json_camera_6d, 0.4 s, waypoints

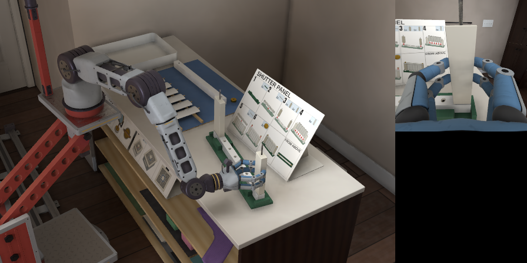R 220 145 1956, 94 -20 28, 34 54 -77, 38, tips 19 -26 146, 18 28 146, -18 28 146, -18 -26 146. Base. Camera 1404, 0 -81 -58
{"arm": {"position": [0.220, 0.145, 1.956], "rotation": [-0.003, -0.822, -0.570, 0.340, 0.535, -0.773], "gripper": 0.038, "thumb": [0.019, -0.026, 0.146], "index": [0.018, 0.028, 0.146], "middle": [-0.018, 0.028, 0.146], "ring": [-0.018, -0.026, 0.146]}, "base": [0.000, 0.000, 0.000]}

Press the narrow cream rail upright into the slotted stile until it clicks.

{"arm": {"position": [0.219, 0.145, 1.956], "rotation": [-0.001, -0.819, -0.574, 0.341, 0.540, -0.770], "gripper": 0.041, "thumb": [0.019, -0.029, 0.146], "index": [0.018, 0.030, 0.146], "middle": [-0.018, 0.030, 0.146], "ring": [-0.018, -0.029, 0.146]}, "base": [0.000, 0.000, 0.000]}
